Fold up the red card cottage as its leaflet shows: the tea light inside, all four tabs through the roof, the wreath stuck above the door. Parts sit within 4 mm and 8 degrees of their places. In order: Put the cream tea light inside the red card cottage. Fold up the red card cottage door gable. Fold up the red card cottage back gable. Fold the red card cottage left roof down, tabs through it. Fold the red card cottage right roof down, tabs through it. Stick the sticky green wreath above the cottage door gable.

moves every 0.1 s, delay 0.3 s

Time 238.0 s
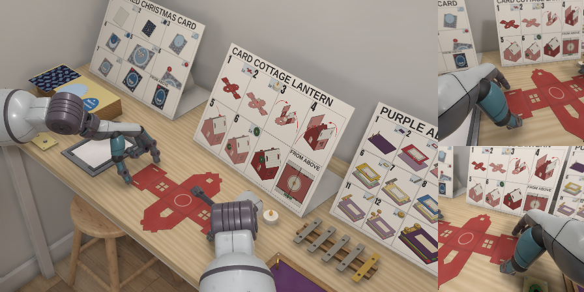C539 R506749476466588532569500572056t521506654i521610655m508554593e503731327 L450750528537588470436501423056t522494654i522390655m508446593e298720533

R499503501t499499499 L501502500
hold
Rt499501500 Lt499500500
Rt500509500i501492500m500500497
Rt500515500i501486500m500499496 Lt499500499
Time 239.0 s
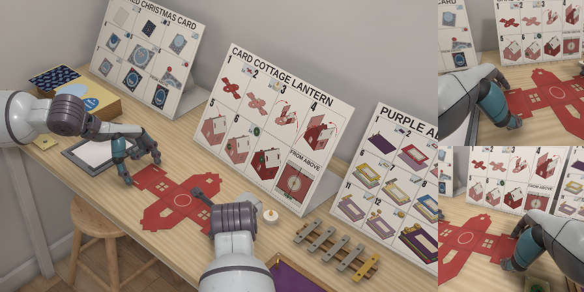C539 R506749476466588532569500572043t523514653i522601655m508554589e503731328 L450750528537588470436501423056t522495653i522390655m508446593e298720533

Rt500511499m500500496 Lt499487500i500511500
R500503500m500500496 Lt499489500i500505500
Rm500500496 Lt499497500i500501500
Li500503500m500500499
R500504501m500501498 Lt500492499i501510499m500501496
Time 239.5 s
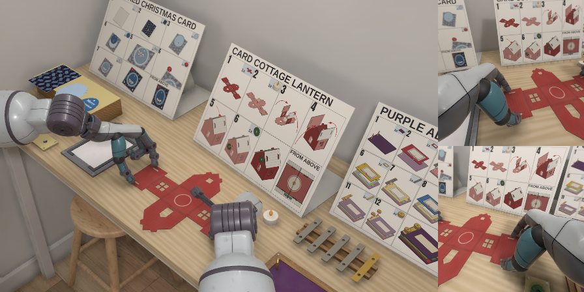C539 R506749476466588532569500572042t522515653i521601655m508554582e503731328 L450750528537588470436501423040t522484653i522402655m508446593e298720533

L501502500t500489499i501513499
R500503501 Lm500500496
Lm500500496
L501502501t499498500i500499500m501500496
Lt499502500i499496500m501500496
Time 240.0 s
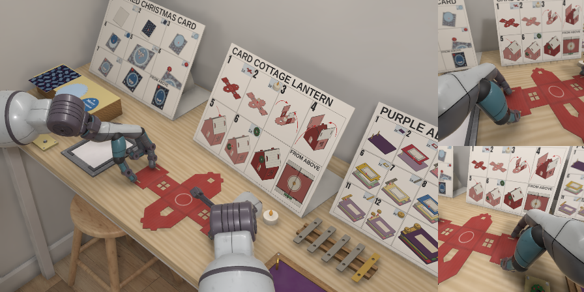C539 R506749476466588532569500572043t524515653i521601655m508555579e503732328 L450750528537588470436501423027t523477653i523413654m508447589e298720533

Lt499504500i499494500m500500496
Lt498505500i499494500m500499497
Lt499497500i500498501m500499499
Lt498499500i499497501m500501509
L500500500t498503501i499493501
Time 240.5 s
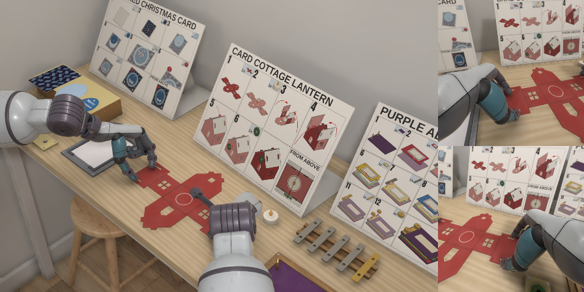C539 R506749477466588533569500572043t524515653i521601655m508555579e503732327 L450750528537588470436501423030t523478653i522409654m509446583e298720533

L500498500t498508500i499488500m499499508
L501497501t499514500i500484500m500498503
L502497501t499514500i500488500
L502499502499501501500t500511500i500492500m500500501
L501500503t501505500
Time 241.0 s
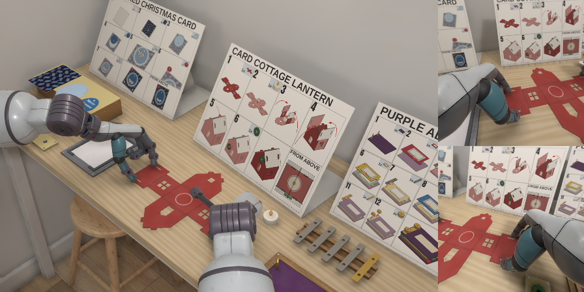C539 R506749477466588533569500572043t523515653i521601655m508555579e503732327 L450749528537588470436501423042t521484653i521398655m508446592e298720533

L501500503499501501500
R500503500 L502500502
L502500502500501500500
L502500502500502500500
L501500503
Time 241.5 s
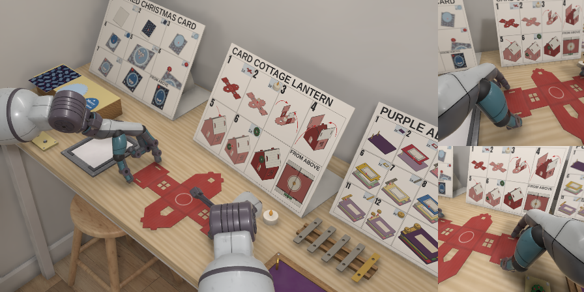C539 R506749476466588533569500572043t523515653i521601655m508555579e503732327 L450749529535588469435499424056t522494653i521390655m508446593e299720533

L502500503499501501500
hold
hold
hold
hold
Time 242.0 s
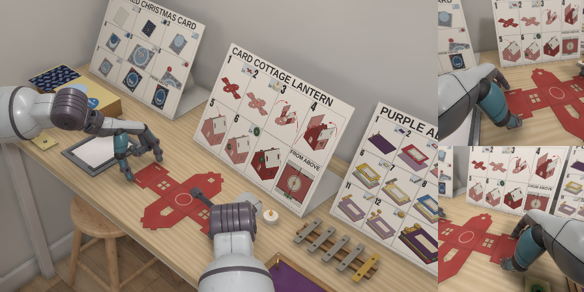C539 R506749476466588533569500572043t523515653i521601655m508555579e503732327 L451749530534588468434498425056t522494653i521390655m508446593e300720534

hold
hold
L501501501
hold
hold
L500500501
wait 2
L501501500
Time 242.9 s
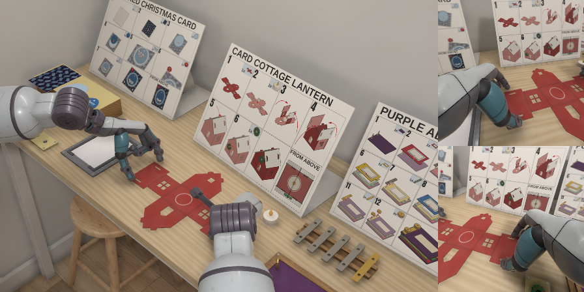C539 R506749476466588533569500572043t523515653i521601655m508555579e503732327 L451749530534588468434498425056t522494653i521390655m508446593e301720534

L501503499
hold
hold
L501501500
L501502500
hold
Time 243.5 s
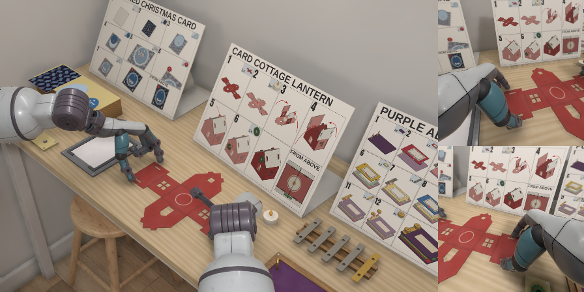C539 R506749476466588533569500572043t523515653i521601655m508555579e503732327 L451750530534588468434498425056t522494653i521390655m508446593e301720534

hold
L501501500
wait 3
L500501500
L500502500
L501503500i501500500
hold
L501503499
hold
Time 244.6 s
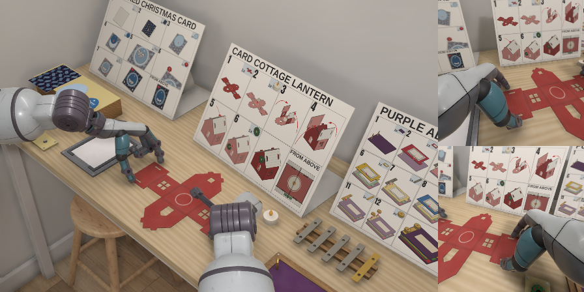C539 R506749476466588533569500572043t523515653i521601655m508555579e503732327 L452750530534588468434499425056t522494653i521390655m508446593e301720533

L501503499t500497500i500503500
Lt500493500i500507500
Lt500490500i500510500
Lt499488500i499512500
L501504500t499489500i499512500
Lt499500500i499501500
Lt500497500i501503500m500500498
Lt500492499i501508499m500501496
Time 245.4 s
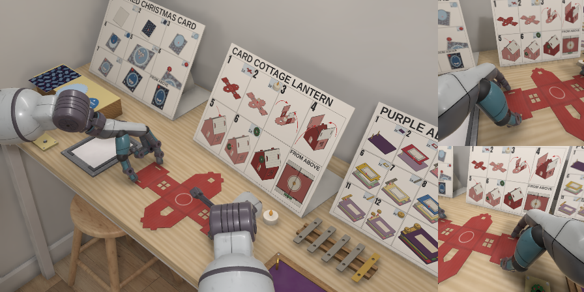C539 R506749476466588533569500572043t524515653i521601655m508555579e503732327 L452750529534588468434499425043t522486653i522398655m508446593e301721533

Lt500490499i501510499
Lm500500496
Lm500500496
Lm500500496
Lm500500496
hold
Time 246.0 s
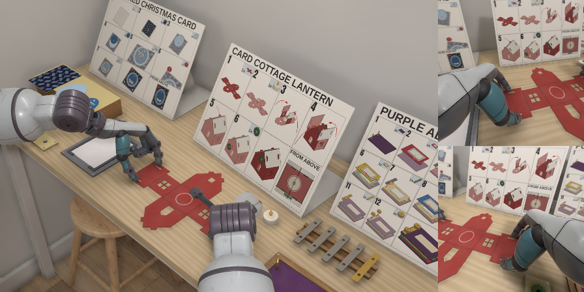C539 R506749476466588533569500572043t524515653i521601655m508555579e503732327 L452750530534588468434499425043t522486653i522399654m508446588e301721533

Lm500500496
L500503499500500501500
R499501501497499497500 L501500499502500503500m500500497
R498498502494499494500 L502496498505500506500m500499498
R497495503492500492500 L503493497508500509500
